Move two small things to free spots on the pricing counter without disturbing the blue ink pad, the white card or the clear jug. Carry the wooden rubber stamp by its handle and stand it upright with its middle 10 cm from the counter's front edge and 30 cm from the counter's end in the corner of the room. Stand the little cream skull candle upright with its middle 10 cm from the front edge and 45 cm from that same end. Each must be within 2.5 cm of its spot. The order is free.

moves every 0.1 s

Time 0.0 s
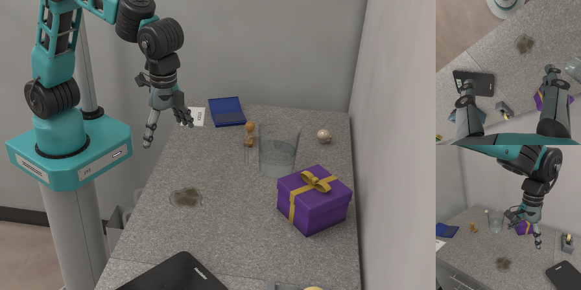C534 R465652494501600499564500577106t500436622i519562623m500562623r481562623

hold
R502501504t500503500i500496500m500496500r500496500
R506503510t500507500i500493500m500493500r500493500
R512506520500502500500t500510500i500490500m500490500r500490500
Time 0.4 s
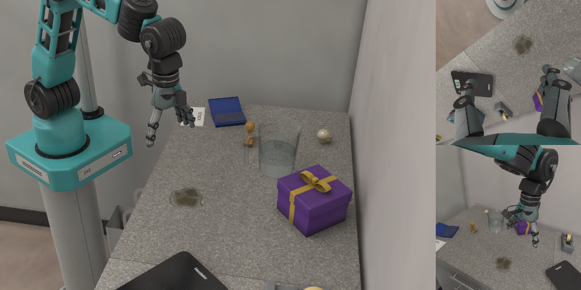C534 R467653497501600499564500577102t500441622i519557624m500557624r481557624

R518510529500505500500t500511499i500490499m500490499r500490499
R523512538500507500500t500510499i500489499m500489499r500489499
R525513544500509500500t500508500i500489500m500489500r500489500
R526514548500511500500t500506500i500490500m500490500r500490500
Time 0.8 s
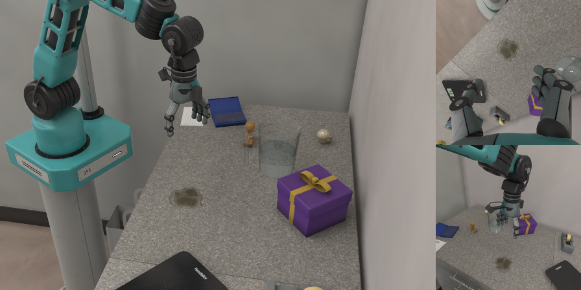C534 R477658513500600499572500569078t500451622i519544623m500544623r481544623

R525513548500511500500t500505500i500494500m500494500r500494500
R524513549500511500500t500506500i500496500m500496500r500496500
R522512549501511500500i500499500m500499500r500499500
R523513549501511500500t500504500i500495500m500495500r500495500
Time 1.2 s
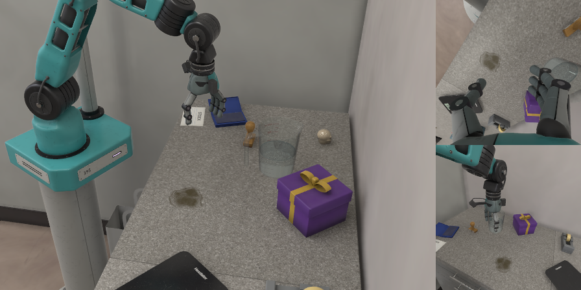C534 R487663533500600500582500557069t500456622i519540623m500540623r481540623

R525514547500511500500t500499499i500499500m500499500r500499500
R528516545500511500500t500502500
R529517542500511500500t500504500i500499500m500499500r500499500
R531518542500511500500t500513500i500494500m500494500r500494500
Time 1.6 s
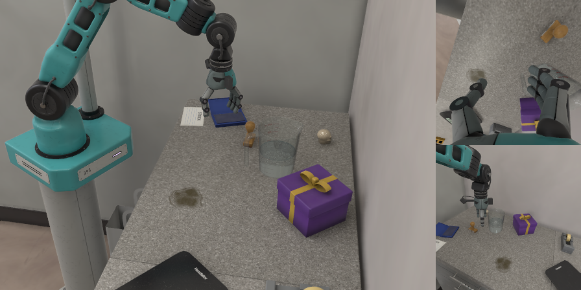C534 R499670552499600499590501543065t500458622i519538623m500538623r481538623

R531519541500511499500t500503500i500501500m500501500r500501500
R532520541501511499500
R533520540501511500500
R531521536500510500500i500502500m500502500r500502500
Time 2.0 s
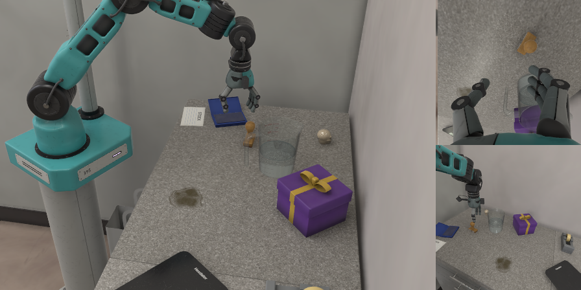C534 R513678568499600500596501528062t500461622i519538623m500538623r481538623

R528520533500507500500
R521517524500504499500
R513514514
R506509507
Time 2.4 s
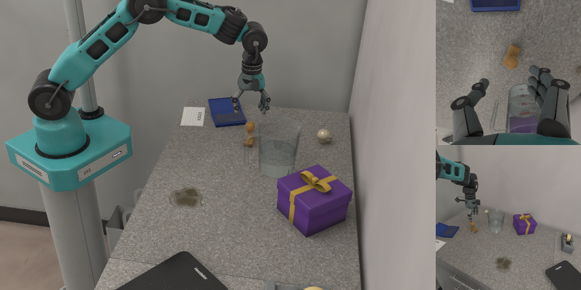C534 R521685577500600500597500522063t500460622i519539623m500539623r481539623

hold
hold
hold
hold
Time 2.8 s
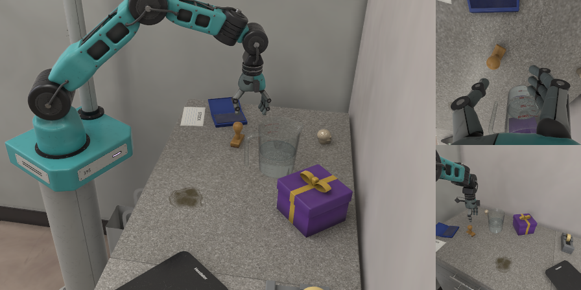C534 R521685577500600500597500523063t500460622i519539623m500539623r481539623

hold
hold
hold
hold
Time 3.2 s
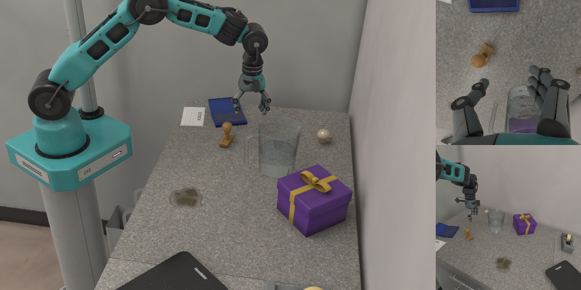C534 R521685577500600500597500523063t500460622i519539623m500539623r481539623

hold
hold
hold
R494501500
R486501499500497500500
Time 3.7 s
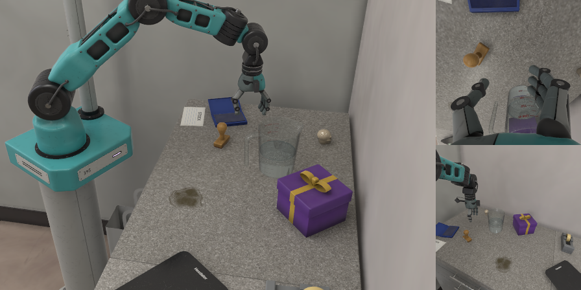C534 R520685577500600500597500523063t500460622i519539623m500539623r481539623

R476500499500493500500
R468501499500490500500
R464501499501488501500
R466501499501488501500
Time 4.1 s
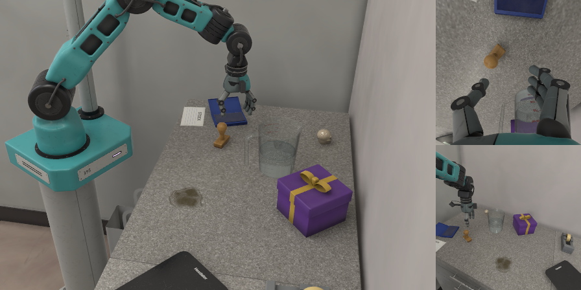C534 R508686577500600500594500535063t500460622i519539623m500539623r481539623

R474500499500492500500
R483500500500496500500
R492501500
R497500500500499500500
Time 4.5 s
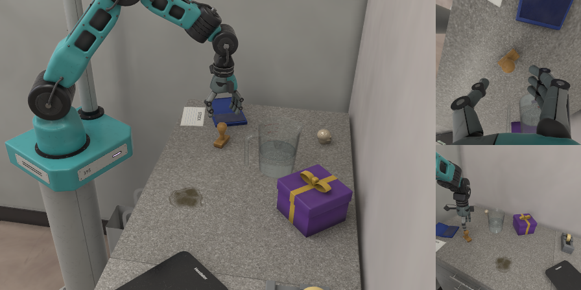C534 R500686577500600500590500543063t500460622i519539623m500539623r481539623

hold
R500500500
R500502500t500501500i500498500m500498500r500498500
R499510499t500505500i500495500m500495500r500495500
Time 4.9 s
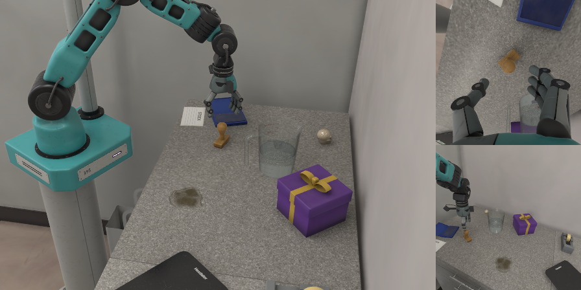C534 R500686577500600500590500543063t500460622i519539623m500539623r481539623

R498519499t500508500i500491500m500491500r500491500
R498527499t500511500i500489500m500489500r500489500
R499529500t500511500i500488500m500488500r500488500
R499524500t500511500i500488500m500488500r500488500
